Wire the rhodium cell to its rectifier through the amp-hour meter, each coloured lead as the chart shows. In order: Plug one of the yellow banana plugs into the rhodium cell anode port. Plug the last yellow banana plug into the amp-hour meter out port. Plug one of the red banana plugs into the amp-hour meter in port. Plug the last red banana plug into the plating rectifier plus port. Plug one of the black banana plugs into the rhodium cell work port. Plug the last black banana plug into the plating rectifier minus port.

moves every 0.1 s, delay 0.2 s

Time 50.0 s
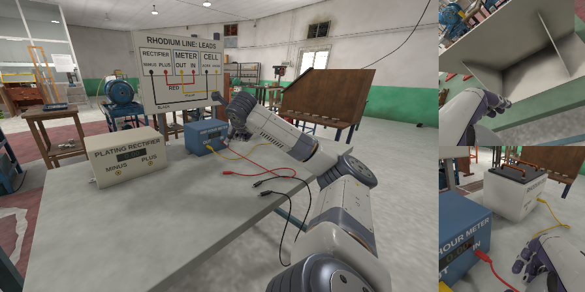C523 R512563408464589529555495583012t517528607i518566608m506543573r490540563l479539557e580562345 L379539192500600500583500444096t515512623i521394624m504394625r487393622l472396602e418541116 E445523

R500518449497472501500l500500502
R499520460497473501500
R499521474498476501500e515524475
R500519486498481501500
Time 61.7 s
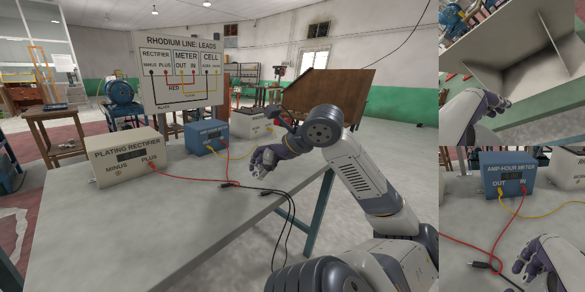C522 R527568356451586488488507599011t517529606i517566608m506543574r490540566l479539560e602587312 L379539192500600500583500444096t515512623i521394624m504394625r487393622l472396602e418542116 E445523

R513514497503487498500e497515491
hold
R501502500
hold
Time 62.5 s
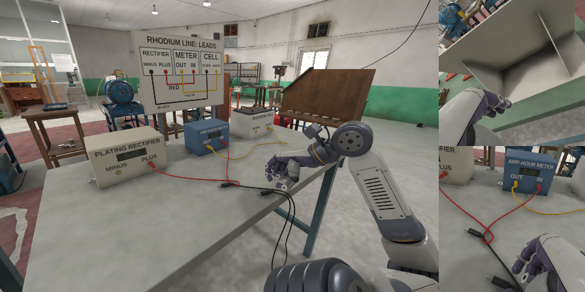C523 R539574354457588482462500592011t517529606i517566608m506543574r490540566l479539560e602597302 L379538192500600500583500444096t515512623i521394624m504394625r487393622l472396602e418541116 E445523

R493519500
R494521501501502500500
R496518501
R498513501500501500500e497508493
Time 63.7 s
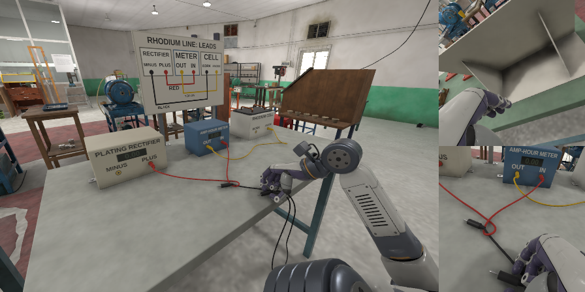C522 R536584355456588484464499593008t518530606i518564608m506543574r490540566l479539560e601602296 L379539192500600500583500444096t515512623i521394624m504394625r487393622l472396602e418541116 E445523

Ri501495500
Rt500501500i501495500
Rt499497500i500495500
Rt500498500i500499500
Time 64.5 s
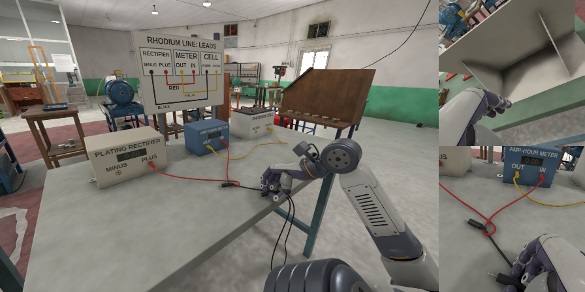C522 R536584355456588484464499593002t518534606i519558607m506543573r490540566l478539559e601602296 L379539192500600500583500444096t515512623i521394624m504394625r487393622l472396602e418541116 E445523

R502486503500501500500m500500497r500500497l501501497
R505477512500506500500m500500497
R508472523501512500500t500503499i500497499m500500497r500500497l500500498e503480522
R513472537501517499500t500502499m500500497r500500497l500500498e501477527
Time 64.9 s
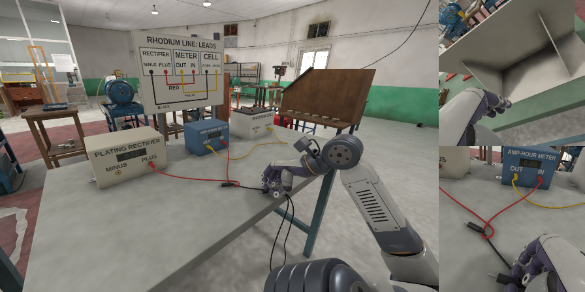C523 R536580355456588484465500594000t517535606i519557607m506543569r490540562l479540555e602600297 L379539192500600500583500444096t515512623i521394624m504394625r487393622l472396602e418541116 E445523

R517474548501519499500m500500497r500501498l500501498e500475528
R519479556501520499500m500501498e499475527
R519484560501520500500t501504498i501496498m500501498r499501499l500501499e498476525
R519489562502520500500t501505498i501495498r499501498e496479523
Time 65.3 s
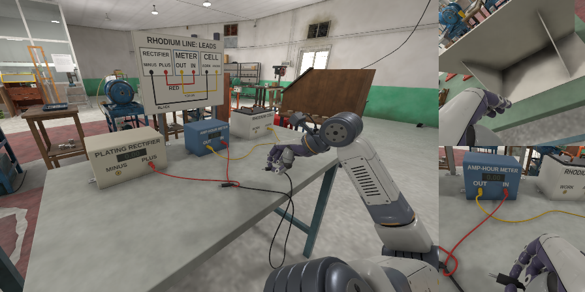C523 R541570371454589495487499599001t517535606i518557608m507544566r490541559l479540553e602592307 L379539192500600500583500444096t515512623i521394624m504394625r487393622l472396602e418541116 E445523

R519492564502521499500t501506497i501495497m500501498l500501499e494479524
R519495564502521499500t501507497i501494497l500501499e492480524
R518498565502521499500r500501499e490479525
R517500564502521499500e488480525
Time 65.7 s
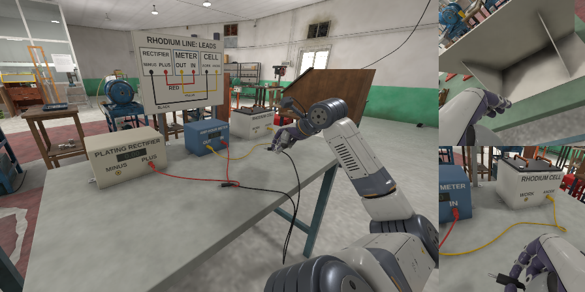C523 R549565397455589509515498599001t518535606i519556607m507545563r490542557l478541552e601582317 L379538192500600500583500444096t515512623i521394624m504394625r487393622l472396602e418541116 E445523

R515503564502521499500t501508497i502493497r500501499e485480527
R513505565502521499500r500501499e481480529
R512508565502521499500
R509510564502521499500
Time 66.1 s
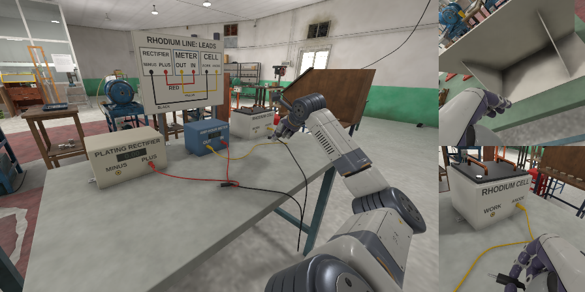C523 R555565423460589522541497591001t518535606i519556608m507545563r490542556l478542551e596574328 L379538192500600500583500444096t515512623i521394624m504394625r487393622l472396602e418541116 E445523

R506513562502521499500
R500514554502521499500
R496515544502520498500
R494514531502518498500
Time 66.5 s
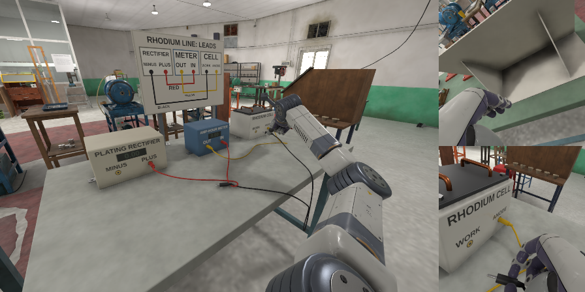C523 R558569448468589533565495576001t518535606i520557608m507545563r490543556l478542551e585565340 L379538192500600500583500444096t515512623i521394624m504394625r487393622l472396602e418541116 E445523

R493512520502514499500
R496507511502509500500
R498503504t501505498i500494497
Rt500503499i499496498
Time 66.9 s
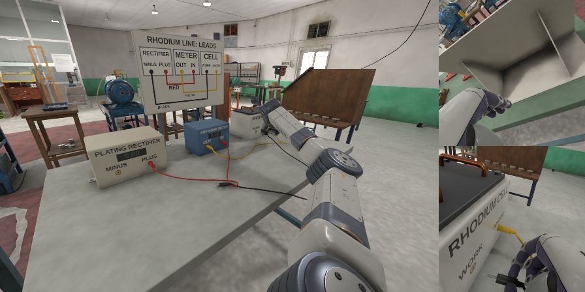C523 R556574460477588541580493560001t518535606i520557608m507545563r490543556l478542551e574559349 L379538192500600500583500444096t515512623i521394624m504394625r487393622l472396602e418541116 E445523

R500500499500500499500m500500501r500500501
Rt501504498l500499501
Rm500499502
hold
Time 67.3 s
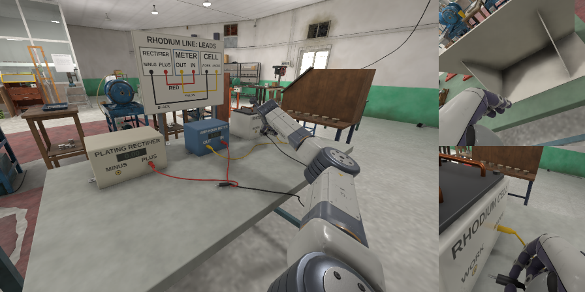C523 R556574460478588542581492559001t517535607i519556608m507545563r490543556l478542551e572559349 L379538192500600500583500444096t515512623i521394624m504394625r487393622l472396602e418541116 E445523

R499500502
R497501506500501501500
R494502509500502501500
R493501509
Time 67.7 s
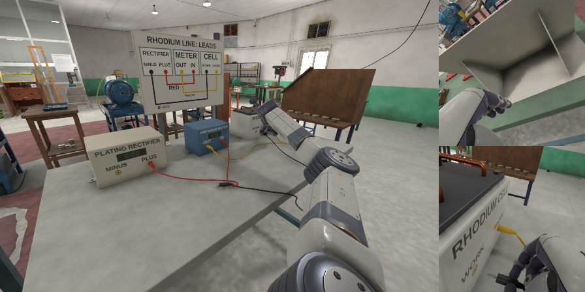C523 R556574461478588542581492559001t518535607i519556608m507544565r490543557l478541552e572559350 L379538192500600500583500444096t515512623i521394624m504394625r487393622l472396602e418541116 E445523

R494500507
R496500505
R497500504r500499501l501500501
R497500504
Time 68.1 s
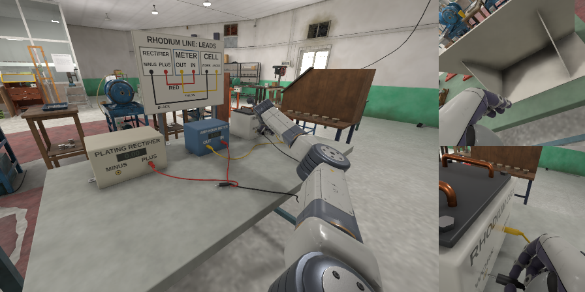C523 R553575464478588542582493557001t518535607i519556608m507544565r490543557l478541552e568557352 L379538192500600500583500444096t515512623i521394624m504394625r487393622l472396602e418541116 E445523

R497500503
R498500502
hold
Rt501505497i501495497m500500499r500501499l500500499
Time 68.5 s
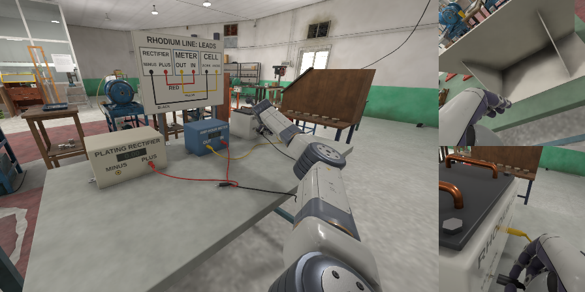C522 R552575465478588542582493557000t518535606i519556608m507544565r490542558l479541553e566557353 L379538192500600500583500444096t515512623i521394624m504394625r487393622l472396602e418541116 E445523

R499500501t501506497m500501499
Rt501507496i501493496r500501498l500501499
R498500502t502513493i503488493r499500500
R496500503t503520488i504483488
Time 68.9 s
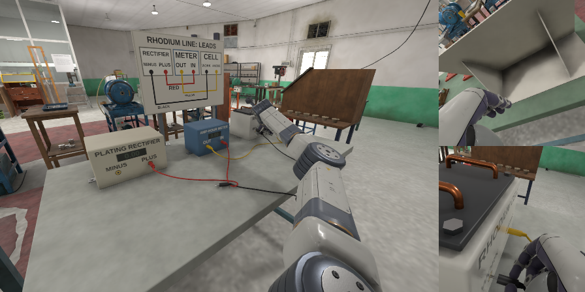C522 R552575465478588542582493557001t517535606i519556608m507545564r490543557l478541552e566557353 L379538192500600500583500444096t515512623i521394624m504394625r487393622l472396602e418541116 E445523

R493500504i504482487r500500499
R491499505t503520488i504481487m500500499
R490499506l500500499
R489499507
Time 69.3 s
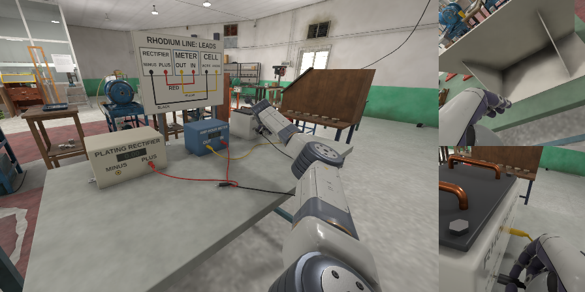C522 R551575466478588542582493557000t517536606i519557608m507545564r490543557l478542552e565556354 L379538192500600500583500444096t515512623i521394624m504394625r487393622l472396602e418541116 E445523

R488499508i504480486
R488499508
hold
hold
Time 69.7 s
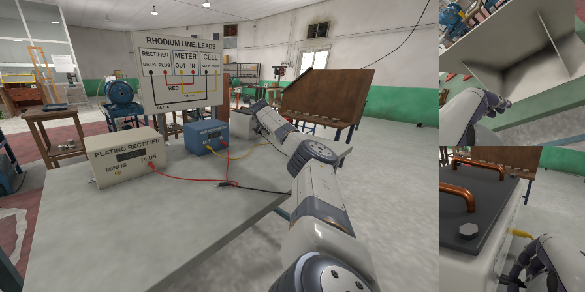C522 R550575468478588542582493556000t515537605i519557609m507545563r490543556l478542551e561555355 L379538192500600500583500444096t515512623i521394624m504394625r487393622l472396602e418541116 E445523

hold
hold
hold
hold
R496500502
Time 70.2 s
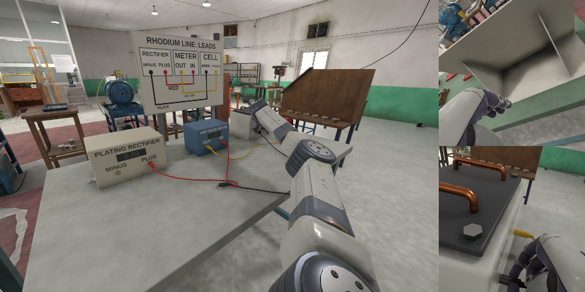C522 R550575468479588542582493556000t515537605i519557609m507545563r490543556l478542551e560555355 L379538192500600500583500444096t515512623i521394624m504394625r487393622l472396602e418541116 E445523

R501501500
R502501499
R502500498
hold
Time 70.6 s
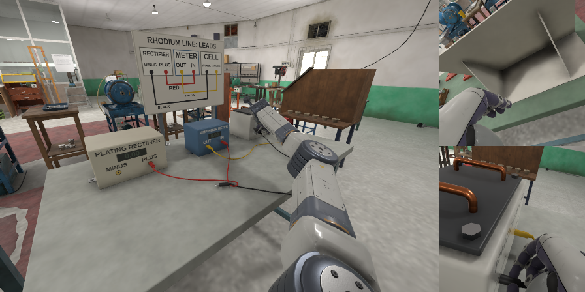C523 R550575467478588542582493557000t516536606i519557609m507545563r490543556l478542551e562556355 L379538192500600500583500444096t515512623i521394624m504394625r487393622l472396602e418541116 E445523

R501500499t503516491i503484489m500500499
Rt502512493i502487492r500501499
Rt502514492i503486491
Rt502516490i503484489
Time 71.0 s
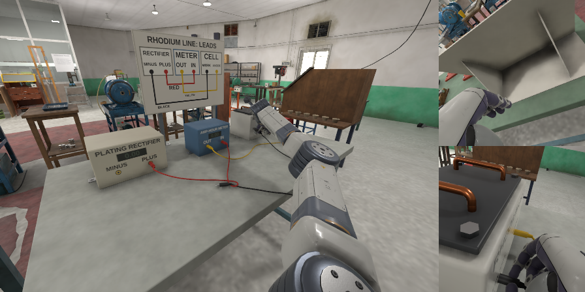C523 R551575467478588542582493557000t517536606i519557609m507545562r490543556l478542551e563556354 L379538192500600500583500444096t515512623i521394624m504394625r487393622l472396602e418541115 E445523

Rt501509496i501491495
R501500500t501500500i501500500r500499500
Rt500498500i500502500
R500500501t500496500i500505500
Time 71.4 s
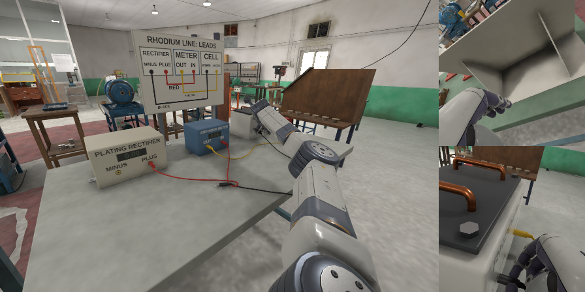C523 R551575467478588542582493557000t517536606i519557609m507545562r490544555l478542551e563556354 L379538192500600500583500444096t515512623i521394624m504394625r487393622l472396602e418541116 E445523

R501497499t500492501i499509500m500499503r500499502l500499501
R503491496t500491501i499508499m500499506r500499504l501497503
R504484488500498500500t500497500i499504499r500498508l500499504
R503479479499493500500m500500506l501499503
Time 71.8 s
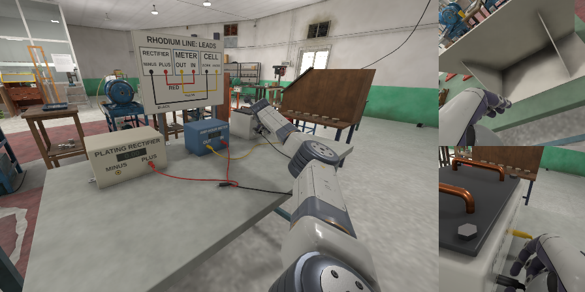C523 R551574467478588542582493557009t517530607i519564609m507544564r490542556l478541551e563556354 L379538192500600500583500444096t515512623i521394624m504394625r487393622l472396602e418541115 E445523

R498478467499489500500m500500506r500499503l501500506
R491479455499485501500m500500505r500500502
R484483446499483501500i500499500m500500504r500500502
R479486440498482501500l500500501e533520476 Le500499500
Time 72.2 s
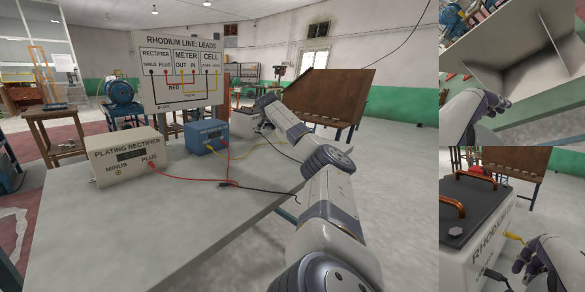C523 R551566457474588539576493565012t517528607i518566608m507544572r490540563l479539557e570557351 L379538192500600500583500444096t515512623i521394624m504394625r487393622l472396602e418541116 E445523

R475489438498482500500r500500502
R472492437498481501500
R472495438498482501500
R472496437498481501500
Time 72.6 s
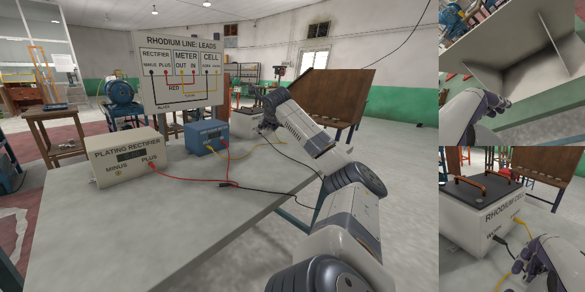C523 R542561433466589531558494581011t517529607i518565608m507544574r490540566l479539559e584565341 L379539192500600500583500444096t515512623i521394624m504394625r487393622l472396602e418541115 E445523

R471497438498482501500e510515487
R470498438497482501500
R469500439497481501500
R469502438498481500500
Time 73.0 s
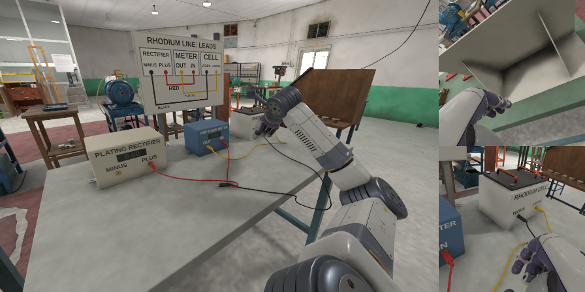C523 R531559408458589521537496593011t517528606i518565608m507544574r490540566l479539559e591571334 L379539192500600500583500444096t515512623i521394624m504394625r487393622l472396602e418541116 E445523

R469503439498481500500e505510493
R469506440498481501500e502510495
R471508445498481501500e501509496
R475510453498482501500e503508494
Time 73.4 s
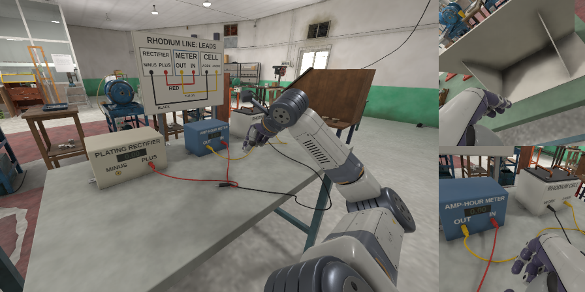C522 R519560383455589508514497599011t517528606i518565608m507544574r490540566l479539559e593575330 L379539192500600500583500444096t515512623i521394624m504394625r487393622l472396602e418541116 E445523

R480512464497483501500e504507493
R486513476498486501500e504508492
R492511487498490500500e502507495
R497506494
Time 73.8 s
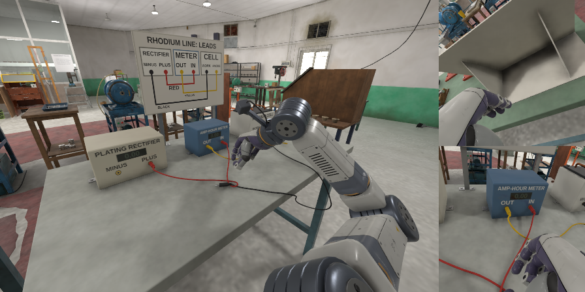C523 R510564365454589496490499600011t517529606i518565608m507544574r490540566l479539559e595578328 L379538192500600500583500444096t515512623i521394624m504394625r487393622l472396602e418541116 E445523

R499502499
hold
hold
hold
L500501500
